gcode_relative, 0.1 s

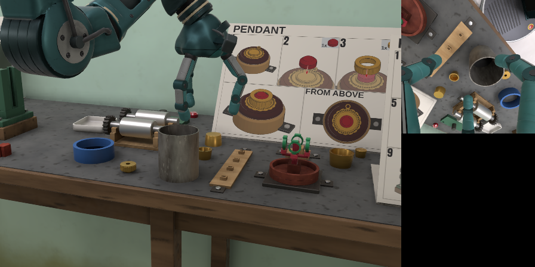R 401 -47 136, 1 0 -100, -50 86 -1, 93, tips 0 -54 153, 47 27 153, -47 27 153. Base. Camera -237 -468 317, 80 53 -29, 56 -83 1

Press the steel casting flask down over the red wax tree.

G91 G1 X-6.4 Y9.4 Z0.0 A0.0 B-0.1 C0.9 S93.1
